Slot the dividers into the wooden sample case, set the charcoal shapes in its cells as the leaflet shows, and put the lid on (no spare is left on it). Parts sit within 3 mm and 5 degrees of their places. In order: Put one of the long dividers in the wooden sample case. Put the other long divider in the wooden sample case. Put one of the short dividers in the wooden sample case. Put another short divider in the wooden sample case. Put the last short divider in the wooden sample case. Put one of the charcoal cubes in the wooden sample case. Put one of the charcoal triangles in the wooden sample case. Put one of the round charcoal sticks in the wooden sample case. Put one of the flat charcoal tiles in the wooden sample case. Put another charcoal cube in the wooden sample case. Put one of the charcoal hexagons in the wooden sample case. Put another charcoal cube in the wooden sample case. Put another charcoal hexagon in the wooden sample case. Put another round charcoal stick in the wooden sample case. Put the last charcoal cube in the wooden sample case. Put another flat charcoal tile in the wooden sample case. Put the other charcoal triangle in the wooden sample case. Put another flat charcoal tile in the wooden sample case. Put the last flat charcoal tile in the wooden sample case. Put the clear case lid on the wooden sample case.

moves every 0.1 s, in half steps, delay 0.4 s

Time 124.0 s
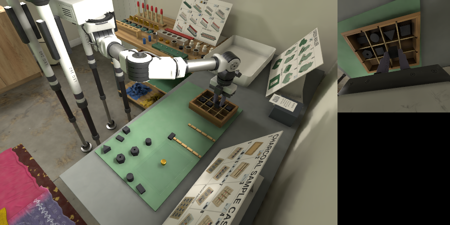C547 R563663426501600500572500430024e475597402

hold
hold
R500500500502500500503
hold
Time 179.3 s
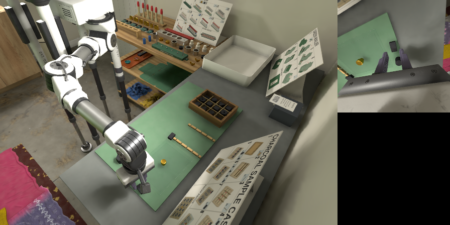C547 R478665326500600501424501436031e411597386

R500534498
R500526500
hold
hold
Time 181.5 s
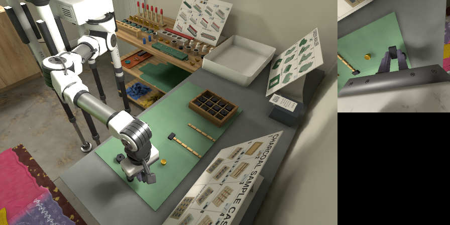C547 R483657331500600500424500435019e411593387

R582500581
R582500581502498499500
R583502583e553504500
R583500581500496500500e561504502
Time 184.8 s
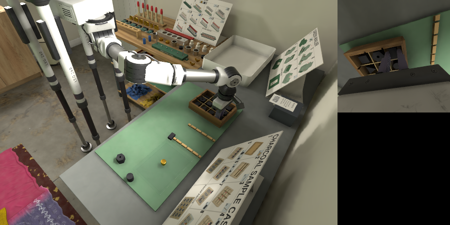C547 R563670411500600501430501429019e474598401

hold
hold
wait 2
R500482500
R498464500
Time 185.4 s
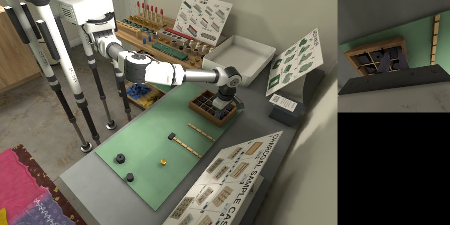C547 R563670411500600501430501429022e474597401

R481450491500498500500
R459452482500496500500
R432462467500496500500
R411476460500494500500
R398488455500494500500
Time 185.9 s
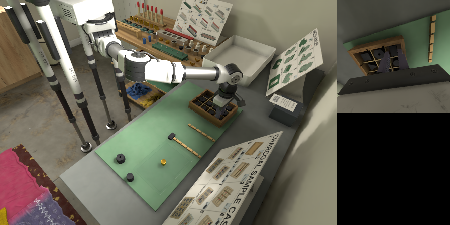C547 R563665411500600501430501428022e473596401

R396496455500494500500
R396500453501494502500
R396502453501494502500
R396502453500494500500
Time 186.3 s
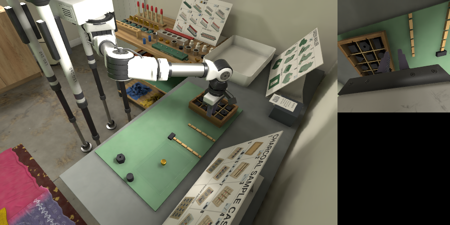C547 R548658404501600500433501426022e461590395

R398504455500494500500
R407510459
R421520467501496502500
R444528476e447516498
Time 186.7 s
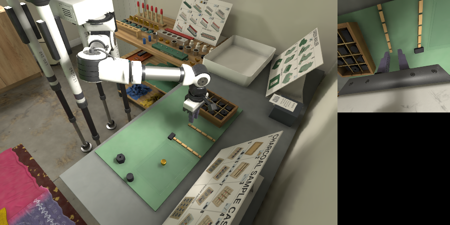C547 R527658395501600500436501423022e439587389

R464528485e470522497
R483518492500498500500e484512498
R495508497
hold
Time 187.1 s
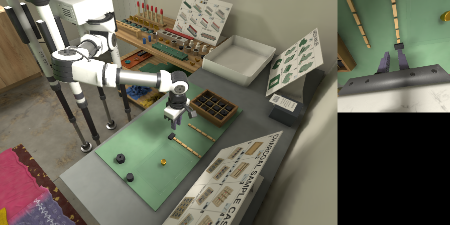C547 R509661387501600500439501421022e420587387

hold
R500500500500502500477
hold
hold
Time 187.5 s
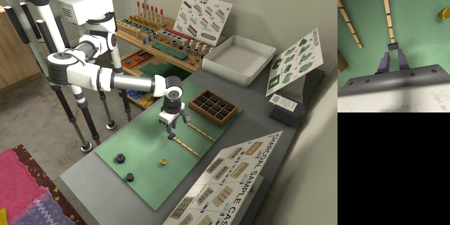C547 R506664386501600500440501420022e416589387

hold
hold
hold
R500502500
R502516500
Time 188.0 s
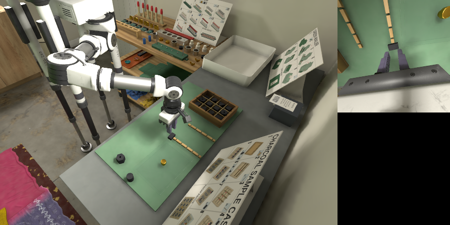C547 R506664386501600500439501421016e416589387

R502532500
R502542500
R500542500
R500534500
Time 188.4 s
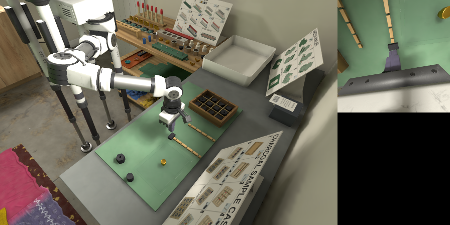C547 R506664386501600500439501421000e416589387

R500524500
hold
hold
R501506502
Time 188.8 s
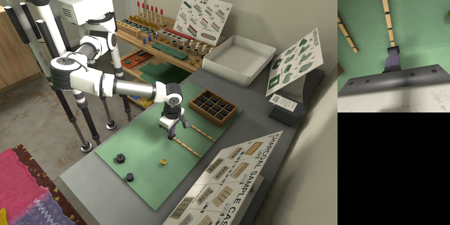C547 R506672386501600501439501421000e417593386

R505506505
R506506508
R508506510500500500500
R507506512
R506508510
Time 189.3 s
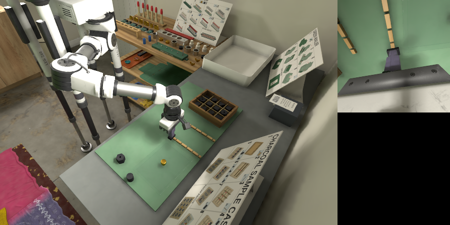C547 R506674386501600500439501421000e417594386

R504508507
R503506507
R503500507
R503488505
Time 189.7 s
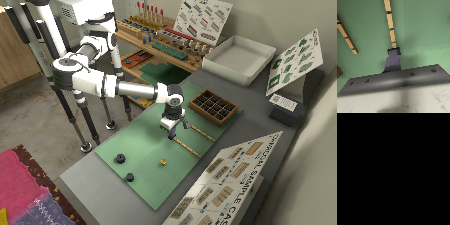C547 R507674387500600500439500421000e419594386

R501468502
R500450500
R500444500
R500452500
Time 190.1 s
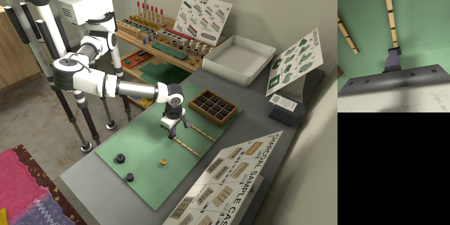C547 R508674388500600500439500421000e419594386

R500470500
hold
hold
hold
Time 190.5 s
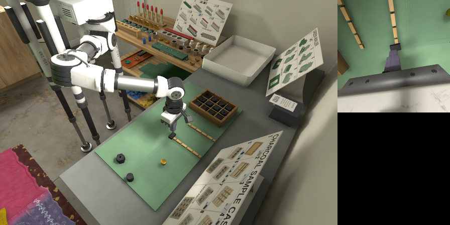C547 R508665388501600500439500421000e418589387

R497510495
R494518490500498500500
hold
R499506498
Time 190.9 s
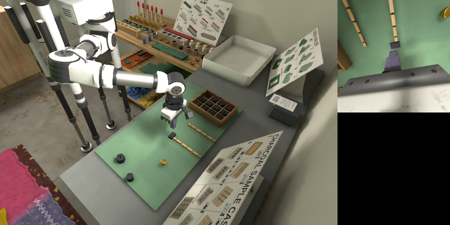C547 R508662388501600500439500421000e418587387

hold
hold
R500516500
R500534500
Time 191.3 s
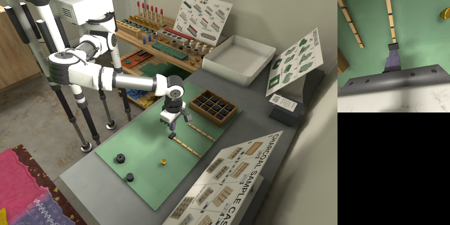C547 R507664387501600500440500420000e417589387

R500544500
R500542500
R500534500
R500524500
hold
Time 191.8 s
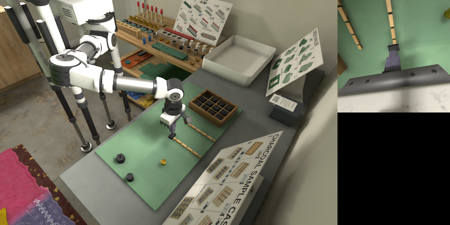C547 R507668387501600500440500420000e417590387

hold
R499508504
R501508506
R500508510
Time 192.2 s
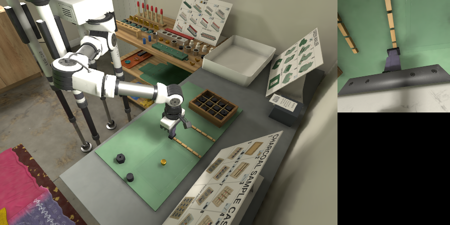C547 R507674387501600500440500420000e418594386

R501508513
hold
R500506508
R501500504502500500500
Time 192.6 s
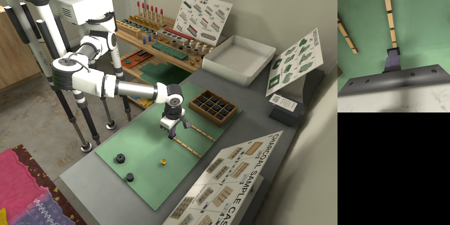C547 R507674387501600499439500420000e418594386

R501490504
R501468502
R500450500
R500444500
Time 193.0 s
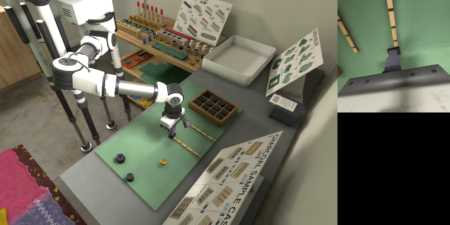C547 R507674388501600499439500420000e418593386

R500452500
R500470500
R500488500
hold
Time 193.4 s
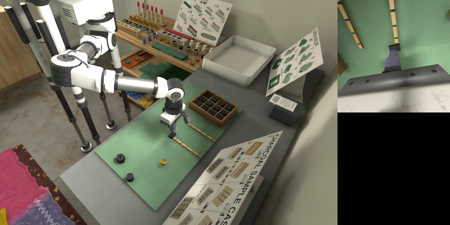C547 R507667389501600500439500420000e418590387

hold
R500502500500516500530
R502502500500532500500
R502502500500540500500
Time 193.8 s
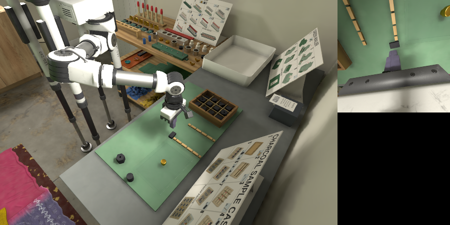C547 R507662389501600500439500420000e417587387

R502500500500542500500
R502500500500542500500
R502502500500540500500e502500500
R502502500500540500500
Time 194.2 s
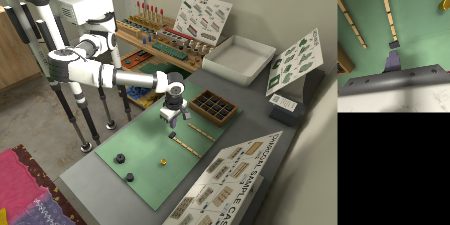C547 R507662389500600500429500430000e417587387

R500502500500540500500
R500500500500542500500
R500502500500542500500
R502502500500540500500
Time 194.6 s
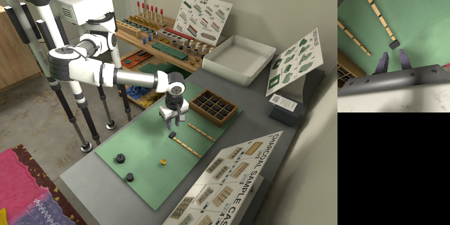C547 R508662389500600500412500453030e418586388

R502502500500540500500
R502502500500540500500
R502502500500540500500
R500502502500540500500
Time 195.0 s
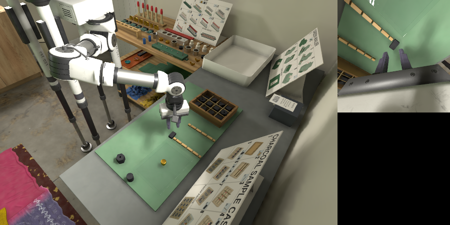C547 R508662389500600500402500481030e419585388

R500502502500540500500
R500502500500542500500
R502502500500542500500
R502502500500540500500
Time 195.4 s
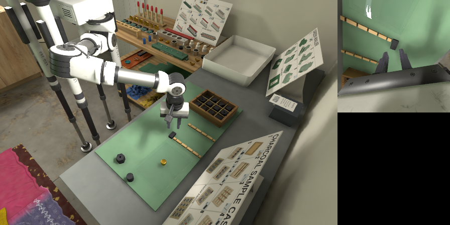C547 R508663389500600500400500509030e419583388

R502502500500538500500
R502504500500536500500
R502506500500532500500
R502504500500520500500
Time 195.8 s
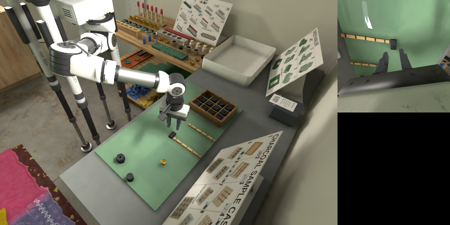C547 R508663389500600500408500538030e420581389

R500502500
hold
hold
R500516500e497514495
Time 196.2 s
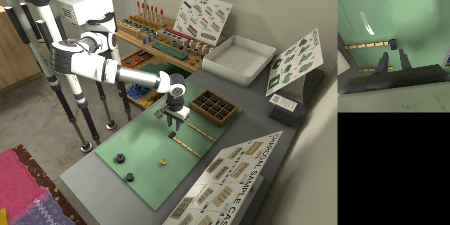C547 R509664389500600500419500559030e421580389

R500532500
R500544500
R500542500
R500536500
R500526500
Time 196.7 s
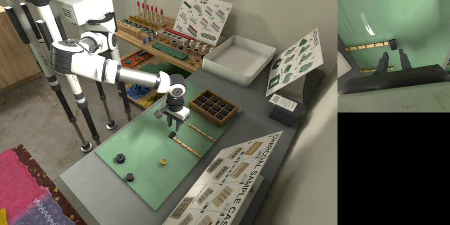C547 R509665389500600500420500560030e421581389

R500514500
hold
R500500500
hold
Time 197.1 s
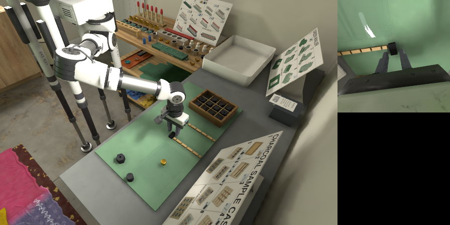C547 R509673389500600500420500560030e422586387

R500500500500500500488
hold
hold
hold
R500496500
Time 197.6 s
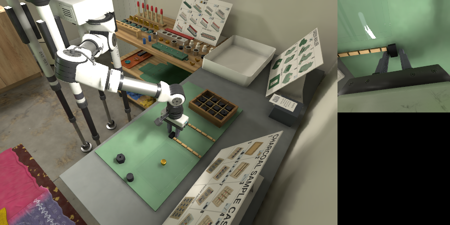C547 R509675389500600500420500560030e423586387

R500482500
R500464500
R500446500
R501434502502498500500
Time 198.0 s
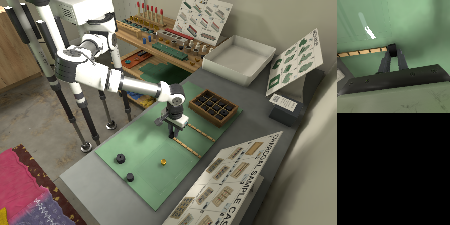C547 R509675389500600500420500560019e423586387

R513434515502486500500
R523444532500472500500
R536462550500462500500
R542474557500460500500
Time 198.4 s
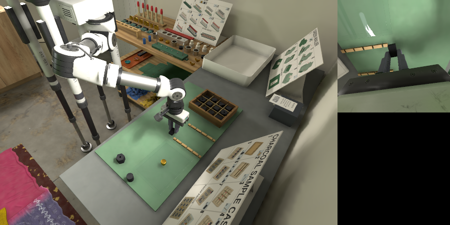C547 R509667389500600500420500560019e422583388

R545488560500460500500
R545496562500460500500
R545500562500462500500
R545500562500462500500
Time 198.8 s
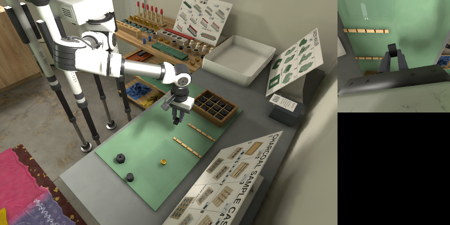C547 R514657397500600500410500543019e424578390

R545500562500462500500
R547500562500460500500
R547500562500460498500
R545500562500462498500
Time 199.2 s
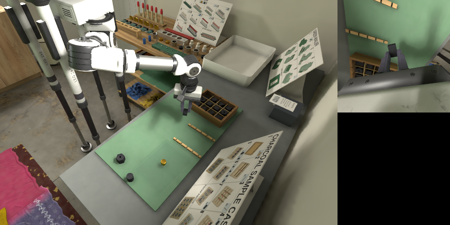C547 R523656409500600500401500516019e434578390

R545500562500462500500
R545500562500460500500e560518516
R545500562500460500500
R545500562500462500500
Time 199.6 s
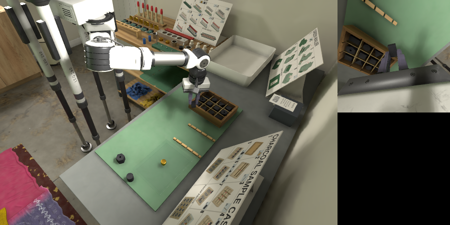C547 R532656422500600500401500488019e446580392

R545502562500462498500
R545508562500462498500
R542518557500462500500
R537528552500464500500
